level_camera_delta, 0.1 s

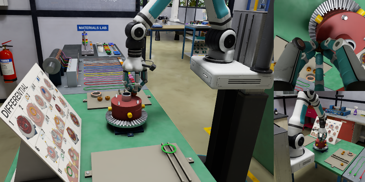R -4 361 929, 0 100 0, -100 0 6, 19, tips 0 -17 147, 16 -5 147, 10 14 146, -10 14 147, -16 -5 147. Base. Camera 513, 1 37 93, 100 -2 0

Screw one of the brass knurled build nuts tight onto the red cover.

R500500500500447500500t500500500i500500500m500500500r500500500l500500500 B500500500
